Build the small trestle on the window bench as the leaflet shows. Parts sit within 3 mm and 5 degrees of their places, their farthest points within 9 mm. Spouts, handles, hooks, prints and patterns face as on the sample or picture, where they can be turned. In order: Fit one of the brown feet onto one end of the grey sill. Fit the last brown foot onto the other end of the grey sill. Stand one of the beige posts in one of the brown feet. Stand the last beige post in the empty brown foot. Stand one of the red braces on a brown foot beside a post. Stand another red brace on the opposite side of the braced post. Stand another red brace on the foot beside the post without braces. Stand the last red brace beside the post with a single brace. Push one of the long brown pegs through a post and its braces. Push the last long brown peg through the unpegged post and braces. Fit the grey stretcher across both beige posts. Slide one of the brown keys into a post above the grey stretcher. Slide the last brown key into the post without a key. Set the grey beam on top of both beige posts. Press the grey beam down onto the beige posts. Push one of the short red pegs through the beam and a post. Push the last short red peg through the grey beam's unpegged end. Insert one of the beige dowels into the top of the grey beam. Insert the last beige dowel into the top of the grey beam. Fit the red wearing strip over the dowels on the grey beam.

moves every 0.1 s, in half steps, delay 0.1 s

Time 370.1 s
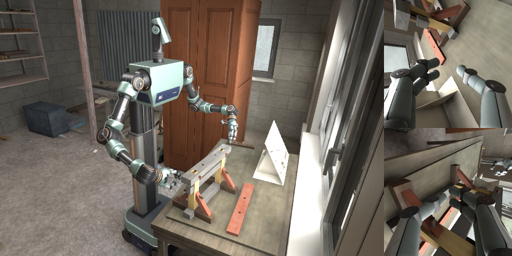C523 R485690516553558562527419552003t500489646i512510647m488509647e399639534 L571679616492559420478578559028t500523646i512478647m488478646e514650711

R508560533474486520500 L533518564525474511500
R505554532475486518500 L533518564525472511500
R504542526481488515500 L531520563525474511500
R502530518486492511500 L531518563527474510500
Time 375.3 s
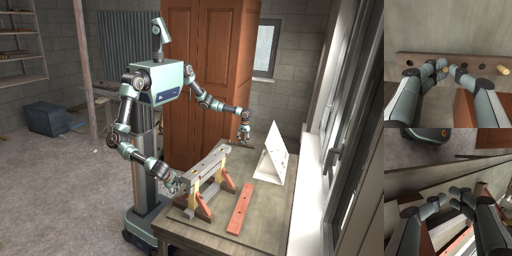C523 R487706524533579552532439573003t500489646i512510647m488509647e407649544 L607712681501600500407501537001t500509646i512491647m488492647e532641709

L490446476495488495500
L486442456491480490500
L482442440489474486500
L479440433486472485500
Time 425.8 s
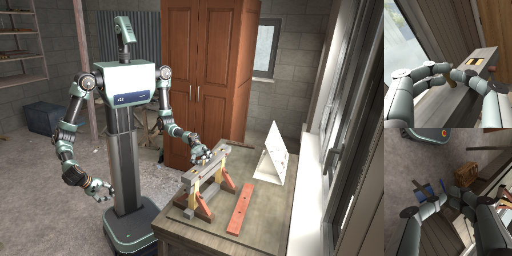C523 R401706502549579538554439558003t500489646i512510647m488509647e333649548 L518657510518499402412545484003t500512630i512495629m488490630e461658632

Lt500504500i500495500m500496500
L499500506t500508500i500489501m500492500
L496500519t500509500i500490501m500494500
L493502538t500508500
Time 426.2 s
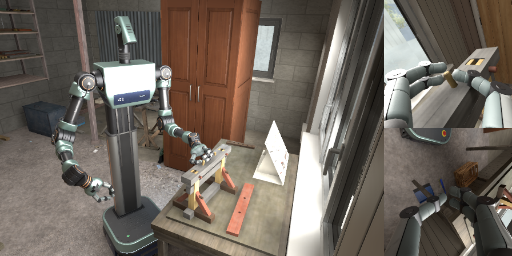C523 R401706502549579538554439558003t500489646i512510647m488509647e333649548 L518657511518499402413546484017t500519629i512486630m488483630e461658634

L491500550i500496500
L490496559t500499500i500498500
L490496563t500497500
L487498562
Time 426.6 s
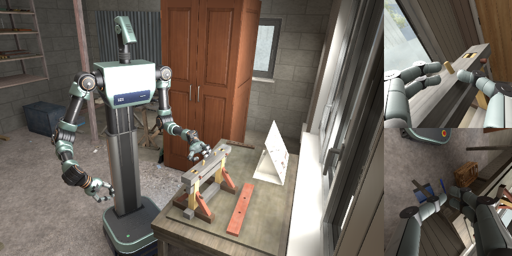C523 R401706503549579538554439558003t500489646i512510647m488509647e333648548 L516657523518499402413546484022t500521629i512482630m488482630e458660645

L478504559500500500500
L469506552501500502500
L469506545
L476504534
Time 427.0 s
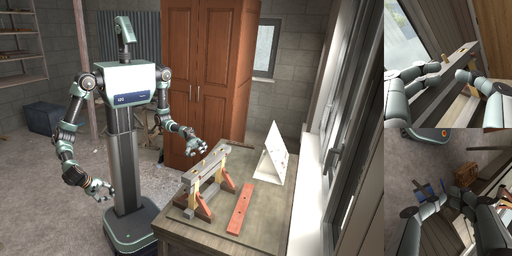C523 R401706503549579538554439558003t500489646i512510647m488509647e333649548 L510659534518500402412545484021t500520629i512482630m488482630e453660656

L487504520500500500500
L495500508
hold
hold
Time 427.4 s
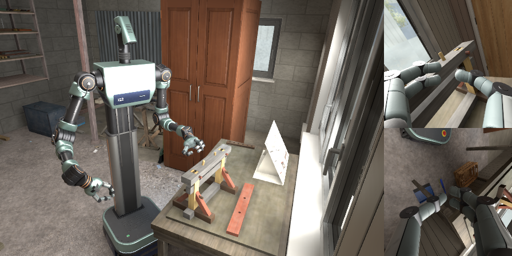C523 R401706502549579538554439558003t500489646i512510647m488509647e333649548 L508659536518500402412545484021t500520629i512482630m488482630e451660658

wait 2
Lt500502503i500498503m500498503
Lt500512511i500486511m500486511
Lt500532517i500466517m500466517
Lt500546513i500457513m500457513
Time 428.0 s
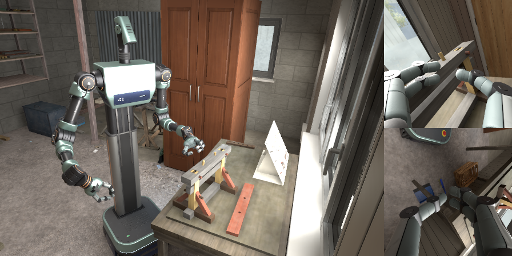C523 R401706503549579538554439558003t500489646i512510647m488509647e333649548 L508659536518500402412545484036t500527637i512474638m488474638e451660658

Lt500541505i500463505m500463505
hold
Lt500511498i500487498m500487498
hold
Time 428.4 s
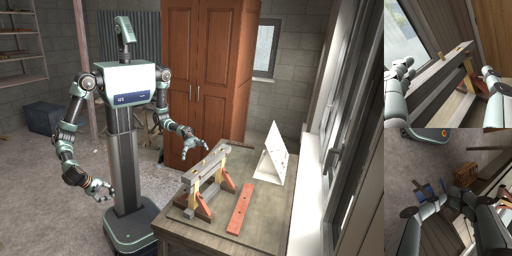C523 R401706502549579538554439558003t500489646i512510647m488509647e333649548 L508659536518500402412545484124t500573646i512432648m488432648e451660658

hold
R499494503 L499494503
R499482503e502486499 L499484503e502486499
R499468503e502468499 L499468503e502468499
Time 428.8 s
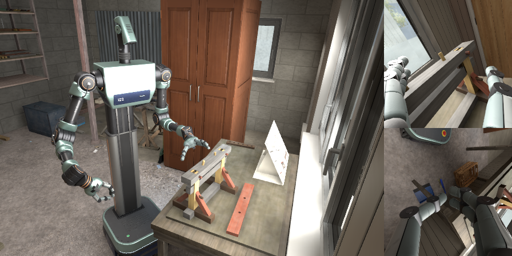C523 R401705503549579538554439558003t500489646i512510647m488509647e333648548 L508659536518500402412546484126t500575646i512426647m488426647e451659658

R501454502e502458499 L499454503e502458499
R501446502e498456497 L499446503e501458497
R501450502e499458498 L501450502e501458497
R499454503e500458500 L501454502e502458499
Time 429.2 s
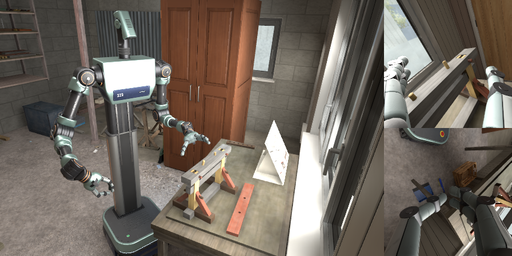C523 R401695502549579538554439558003t500489646i512510647m488509647e332638548 L508649536518500402412546484126t500575646i512426646m488426647e451650658

R499456503e500458500 L499456503e502458499
R498458501e502458499 L499456503e500458500
R499460503e502460499 L499460503e502458499
R501458502e503460501 L499460503e502458499
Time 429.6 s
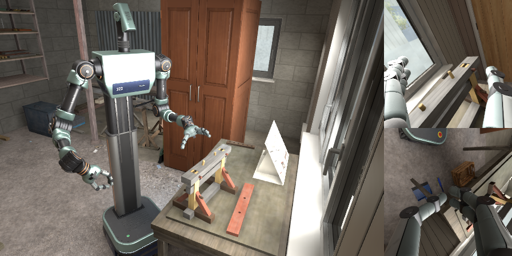C523 R401686502549579538554439558003t500489646i512510647m488509647e332629548 L508640536518500402412546485126t500575646i512426646m488426647e451641658

R501466502e506460501 L499466503e502458499
R499480503e507474500 L499482503e502470499
hold
L501498502
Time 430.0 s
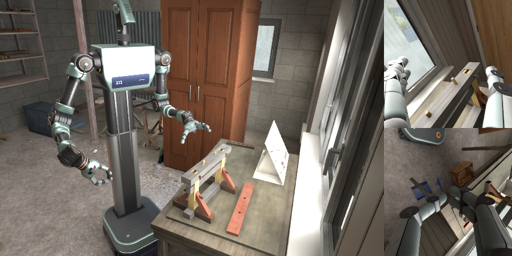C523 R401681502549579538554439558003t500489646i512510647m488509647e333623548 L508634536518500402412545485126t500575646i512426646m488426647e451634658

hold
hold
hold
R499498503 B500501503
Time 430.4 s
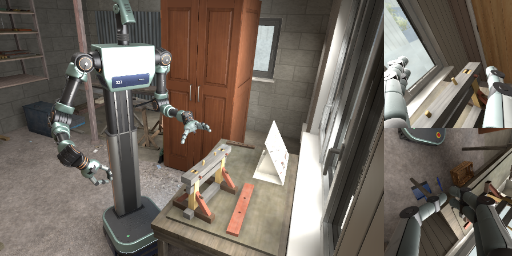C523 R401681502549579538554439558003t500489646i512510647m488509647e333623548 L508634536518500402412545484126t500575646i512426646m488426647e451635658

B501502511
B502504521
B502506532
B503508543
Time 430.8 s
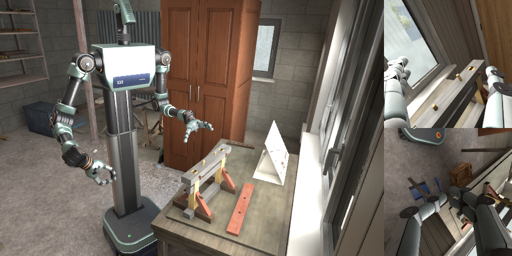C523 R410681503546579541550439561003t500489646i512510647m488509647e339623545 L515634543523500403413546479126t500575646i512426646m488426647e451635662

B504509551
B505511560
B504512567
B505513573
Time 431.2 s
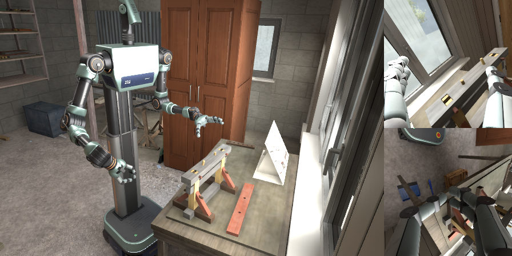C523 R437681509538579548539439569003t500489646i512510647m488509647e360623538 L533634566540500408418546465126t500575646i512426646m488426647e449635672

B505514576
B505515579
B505514579
B505514579
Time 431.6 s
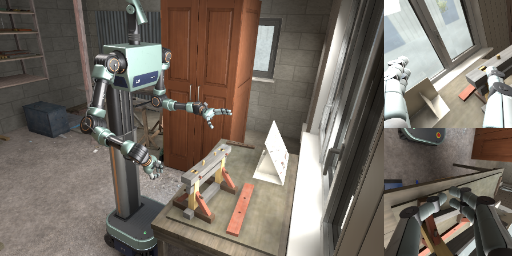C523 R470681524526579556522439576003t500489646i512510647m488509647e388623534 L550634602560500420429545447126t500575646i512426646m488426647e444634685

L496498502 B505514578
B505514575
B505512569
B504511562
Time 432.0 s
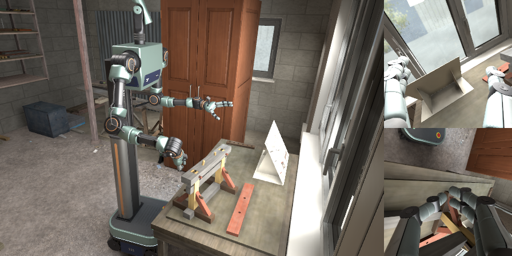C523 R497681544513579560504439579003t500489646i512510647m488509647e415623536 L558634639576500435442545432126t500575646i512426646m488426647e436634696

B504510555
B503508545
B503506535
B502505525
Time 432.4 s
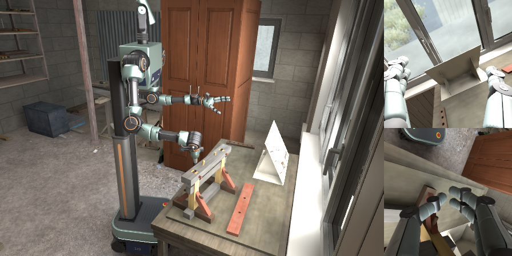C523 R512681561504579561493439579003t500489646i512510647m488509647e432623540 L559634663585500447452545425126t500575646i512426646m488426647e430634702

B501503515
hold
hold
hold
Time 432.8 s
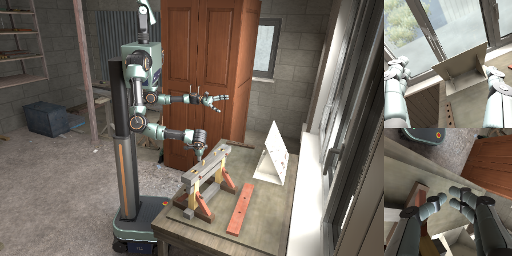C523 R515681564503579561491439579003t500489646i512510647m488509647e435623542 L559634667586500449455545423126t500575646i512426646m488426647e429634703

hold
hold
hold
hold
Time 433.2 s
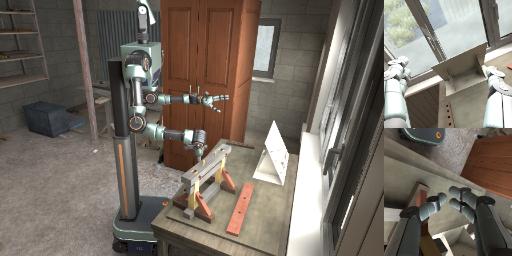C523 R515681564503579562491439579003t500489646i512510647m488509647e435623542 L559634667586500449455545423126t500575646i512426646m488426647e429634703

hold
hold
R499482489496496499500 L492510506506504502500
R501462475491492495500 L485524514513508506500
R502442461484486491500 L479538521522512509500
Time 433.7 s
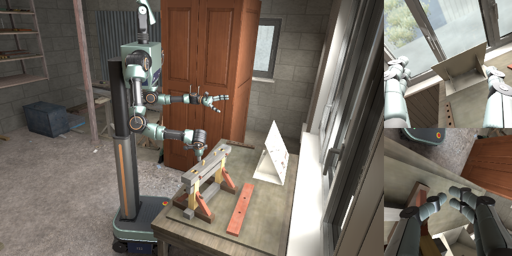C523 R515679562502580560489440580003t500489646i512510647m488509647e435622539 L558636667585503447453547426126t500575646i512426646m488426647e429634706

R501430450480482492500 L473548525526514510500
R502426440478480491500 L470554529529516513500
R504426434476478490500t500496500i500504500m500504500 L470556529531518514500
R505428430474478490500t500488500i500512500m500513500 L471554527531518514500
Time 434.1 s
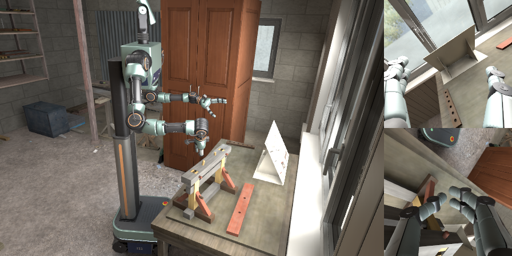C523 R515665550501588547475454585003t500489646i512510647m488510647e436614529 L553647672578521441441556442126t500575646i512426646m488426647e428633717

R505436428473478492500t500480500i500520500m500520500 L471556527531516514500
R503444430475478494500m500517500 L471556527530516511500
R503450428473478494500 L469556526532518512500
R503462428473478494500 L469554526531518514500
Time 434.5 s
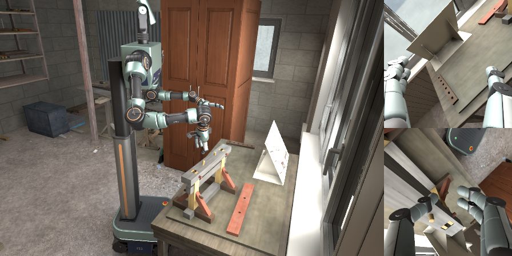C523 R517652534500596530458473587040t500471646i512528647m488528647e438605521 L546660678567542439429561464126t500575646i512426646m488426647e428631724

R503470428472478496500 L471554527531516514500
R503478430471480497500 L471556525529516513500
R504486432473480498500 L471556525531518514500
R502494446480484498500 L471554525532518512500
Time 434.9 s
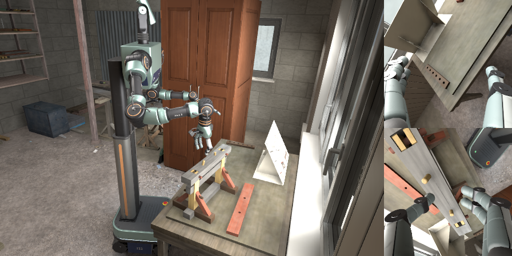C523 R518646518500600509444492582045t500469646i512530647m488530647e440601518 L540673683555562443420559487126t500575646i512426646m488426647e429631726

R501498463484490499500 L474550523528516511500
R500498481 L478542518522512509500
L483528514517508507500
L489514507509504505500
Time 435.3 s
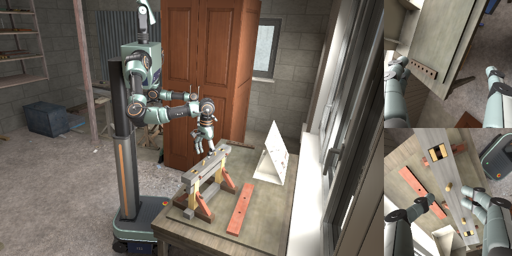C523 R519646510500600500439500579045t500469646i512530647m488530647e441601518 L535684688544576451416553507126t500575646i512426646m488426647e431631725

R497498503
hold
hold
L504484514501496503500t500496500i500505500m500504500
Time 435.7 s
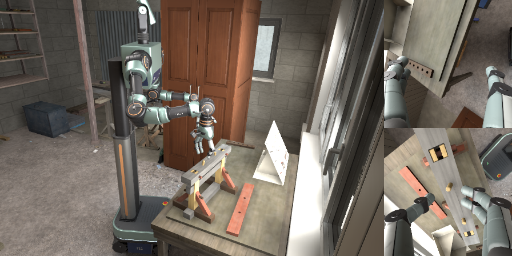C523 R519646510500600500439500579045t500469646i512530647m488530647e441601518 L534685688542578453415552509126t500575646i512426646m488426647e431631724

L510470528502490507500t500488500i500512500m500512500
L516454543503482509500i500512500m500512500
L519442554505478512500t500490500i500511500m500511500
L521436561506476514500t500493500i500511500m500511500
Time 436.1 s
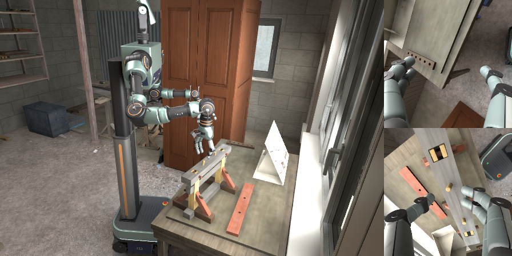C523 R519646510500600500439500579045t500469646i512530647m488530647e441601518 L538676696542582460411546501106t500563646i512440647m488439647e434629732

L524434566505474516500t500494500i500511500m500511500
L524432566505472516500t500494500i500511500m500511500
L524432564506472514500t500493500i500511500m500511500
L524430564508472515500t500493499i500512500m500511500
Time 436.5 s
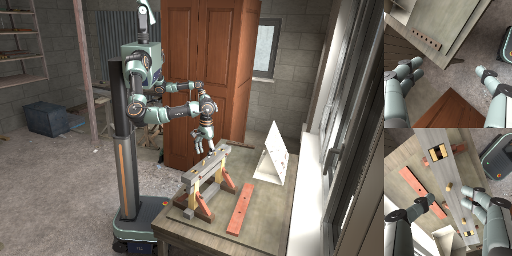C523 R519646510500600500439500579045t500469646i512530647m488530647e441601518 L543662711539588472408536484085t500555646i512453647m488453647e443622744

L524432564506474514500t500492499i500512500m500511500
L523436561506476514500t500491500i500512500m500512500
L520440556506476514500t500491500i500505500m500510500
L515450546505480512500t500491500i500505500m500505500
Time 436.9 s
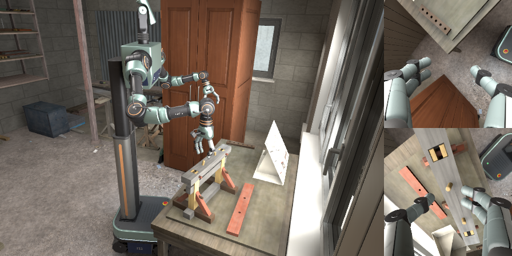C523 R519646510500600500439500579045t500469646i512530647m488530647e441601518 L548648724533593483409527468062t500545646i512466647m488466647e454615752

L510468530502488507500t500491500m500503500
L504482516501494503500t500499500i500502500
L498492506t500497499i500505499m500505499
Lt500496500i500501500m500501500
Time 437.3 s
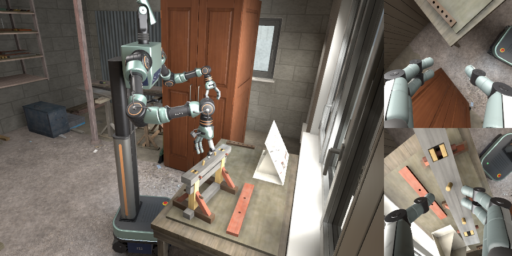C523 R519646510500600500439500579045t500469646i512530647m488530647e440601518 L550644728531594486410524462052t500539645i512469647m488469647e457612754

Lt500495500
Lt500495500i500499500m500499500
Lt500498500i500502500m500501500
L499500502t500495499i500504499m500504499
Lt500499500i500499500m500499500
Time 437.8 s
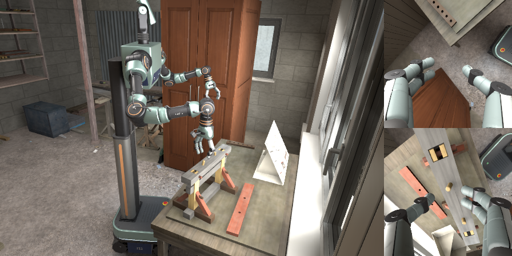C523 R519646510500600500439500579045t500469646i512530647m488530647e440601518 L550644728531594486410524463046t500533645i512470647m488470647e457612754

L498500499i500498500
Lm500498500
Li500499500
hold
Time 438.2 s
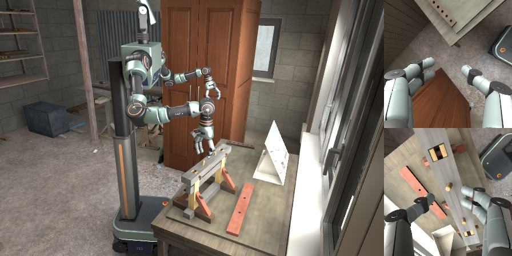C523 R519646510500600500439500579045t500469646i512530647m488530647e440601518 L550644728531594486410524463045t500532645i512470646m488470646e457612753

B500500499
B501500494
B503501488
B504502481
B505502475
